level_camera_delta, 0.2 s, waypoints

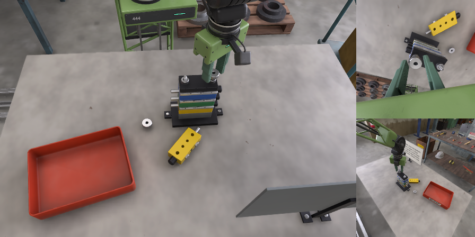R 99 467 421, 0 100 0, -77 0 -64, 36. Base. Camera 638, 3 85 53, 100 -3 0

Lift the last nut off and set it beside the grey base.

R500501499500524500500 B500500500
